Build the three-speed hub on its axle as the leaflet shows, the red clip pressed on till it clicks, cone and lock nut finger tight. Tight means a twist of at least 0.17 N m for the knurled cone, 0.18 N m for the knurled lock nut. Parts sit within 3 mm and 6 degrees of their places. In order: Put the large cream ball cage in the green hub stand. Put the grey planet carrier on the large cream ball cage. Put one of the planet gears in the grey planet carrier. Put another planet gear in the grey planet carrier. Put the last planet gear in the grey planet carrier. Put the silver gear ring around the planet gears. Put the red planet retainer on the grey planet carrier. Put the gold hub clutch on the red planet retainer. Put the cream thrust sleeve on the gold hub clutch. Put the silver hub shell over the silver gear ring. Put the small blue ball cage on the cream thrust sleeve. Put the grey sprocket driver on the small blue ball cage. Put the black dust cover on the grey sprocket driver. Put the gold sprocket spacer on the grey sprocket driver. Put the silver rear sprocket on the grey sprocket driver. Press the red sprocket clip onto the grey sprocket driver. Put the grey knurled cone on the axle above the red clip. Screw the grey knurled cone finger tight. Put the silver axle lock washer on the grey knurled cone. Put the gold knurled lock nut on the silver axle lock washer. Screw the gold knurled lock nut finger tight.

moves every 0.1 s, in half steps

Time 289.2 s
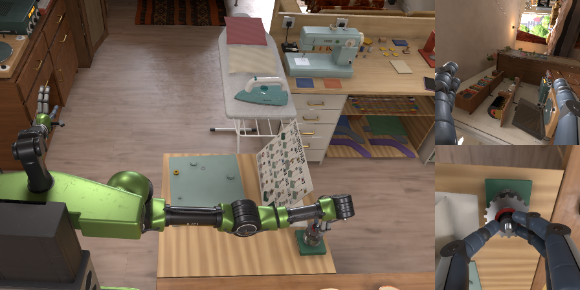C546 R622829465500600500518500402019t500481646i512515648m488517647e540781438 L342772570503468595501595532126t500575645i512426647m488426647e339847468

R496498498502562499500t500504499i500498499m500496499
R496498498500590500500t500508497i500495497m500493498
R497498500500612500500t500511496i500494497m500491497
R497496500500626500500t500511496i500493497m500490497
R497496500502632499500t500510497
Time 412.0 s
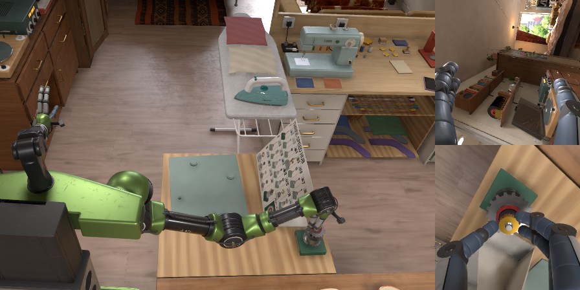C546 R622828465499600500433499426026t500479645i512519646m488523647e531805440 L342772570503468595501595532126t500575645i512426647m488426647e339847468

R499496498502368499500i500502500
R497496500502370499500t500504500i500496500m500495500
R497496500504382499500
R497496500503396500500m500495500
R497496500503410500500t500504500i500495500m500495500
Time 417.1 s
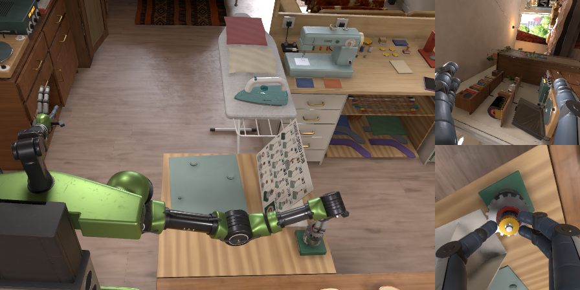C546 R622828465500600499478499402025t500479646i512521647m488521647e535797438 L342772570503468595501595532126t500575645i512426647m488426647e339847468

R497496500504396499500t500505500i500496500m500495500
R497494500503410500500t500505500i500495500m500499500
R497494500502452499500t500501500
R496494498502502499500t500499500i500495500
R493498498502548499500t500502500i500499500
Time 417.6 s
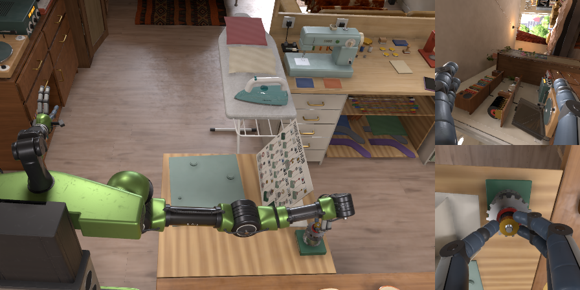C546 R622827466500600500516500401021t500480646i512516647m488519647e540781438 L342772571503468595501595532126t500575645i512426647m488426647e339847468

R496498498500580500500t500509497i500495498m500493498
R496498498500602500500t500516494i500491496m500489496
R496498498500614500500t500521491i500486494m500484494
R496496498502620499500
R496496498502622499500
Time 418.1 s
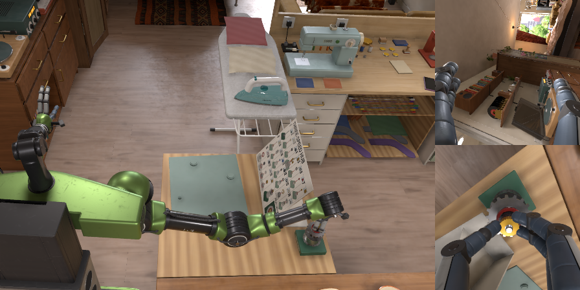C546 R622828465500600499451499413016t500483645i512514646m488518647e534799438 L342772571503468595501595532126t500575645i512426647m488426647e339847468

R497496500502620499500t500515494i500490496m500487496
R496496501502588499500t500506498i500496499m500495499
R497496502502546499500t500499500i500501500m500501500
R497496502502488499500t500498500i500502500m500502500
R497496502500440500500t500497500i500503500m500503500
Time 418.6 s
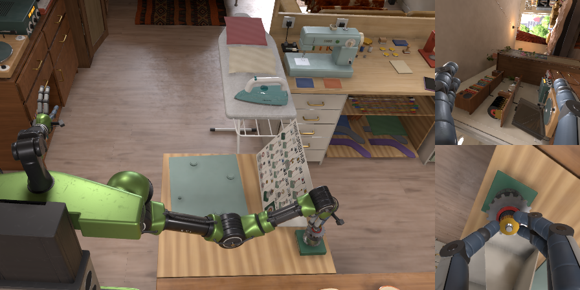C546 R622827465500600500422500437021t500481645i512517646m488520647e530806441 L342772570503468595501595532126t500575645i512426647m488426647e339847468

R497496500499406498500t500496500i500503500m500504500
R497496500500390497500t500495500i500505500
R497496500502384499500i500505500m500502500
R499496498502382499500t500504500i500497500m500495500
R497496500503390500500t500505500
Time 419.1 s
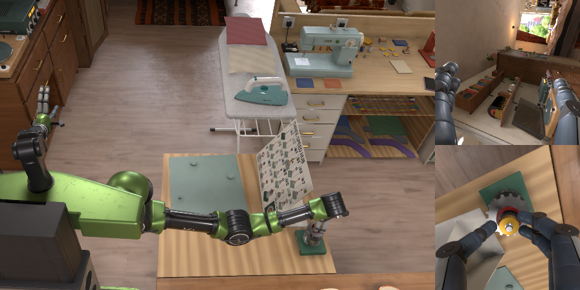C546 R622828465500600499482499402026t500478646i512521647m488521647e535796438 L342772570503468595501595532126t500575645i512426647m488426647e339847468

R497496500503398500500t500505500m500494500
R497496500503418500500t500505500i500495500m500494500
R496496498502466499500t500501500i500495500m500499499
R496496498502516499500i500495500
R496498498500560500500t500506498i500497499m500494498
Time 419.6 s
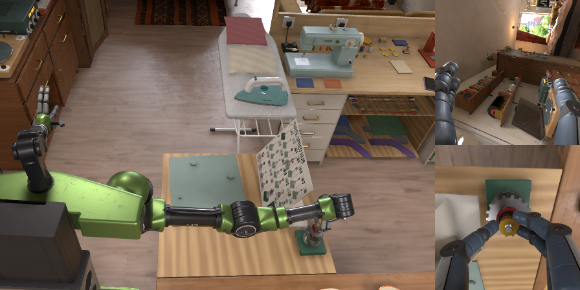C546 R622827465500600500514500401020t500480646i512515647m488519647e540782438 L342772570503468595501595532126t500575645i512426647m488426647e339847468

R496498498500588500500t500513495i500493497m500488497
R496496498501606502500t500517494i500491496m500486496
R496496498502616499500t500516494
R494496499502620499500t500517493i500490496m500485495
R496496501502622499500t500518492i500489495m500483494
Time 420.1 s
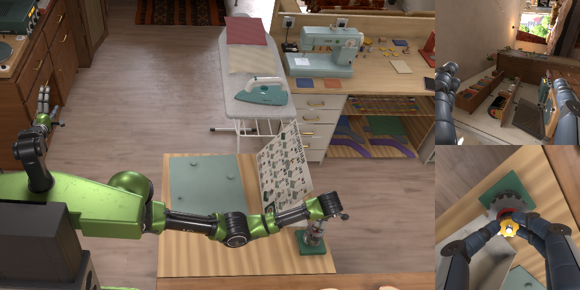C546 R623828465500600499447499415016t500483645i512514646m488517647e534800438 L342772570503468595501595532126t500575645i512426647m488426647e339847468

R496496501502612499500t500512495i500493497m500489496
R496496501502578499500t500503499i500499499m500498499
R497496502500530497500t500499500i500502500m500501500
R497496502500472497500t500498500i500503500m500502500
R497496502500428500500t500497500i500503500m500503500
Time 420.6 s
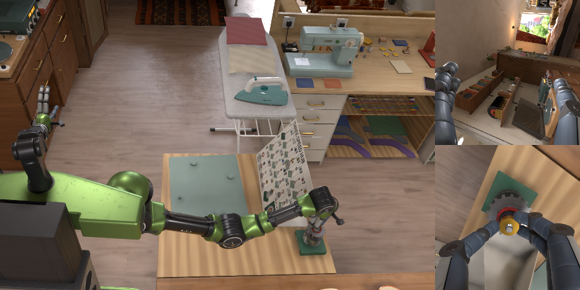C546 R622827465500600500424500435021t500480645i512517646m488520647e530806441 L342772570503468595501595532126t500575645i512426647m488426647e339847468

R496496501500400500500t500495500i500506500m500505500
R497496500500388500500t500495500i500506500
R497496500502382499500t500497500i500506500m500502499
R499496498502384499500t500505500i500496500m500493499
R497496500503392500500t500505500i500496500m500494499
